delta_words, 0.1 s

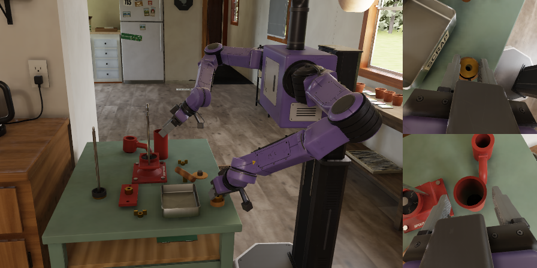R -147 489 1432, -71 70 5, 8 1 100, 76. L 63 579 1052, -30 71 64, 90 0 43, 33. Base. Camera 616, 1 33 94, 100 -2 0

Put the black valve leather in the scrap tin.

R right 36 up 21 near 18 ccw 2 L up 1 tipaway 0 close 33 B500500500
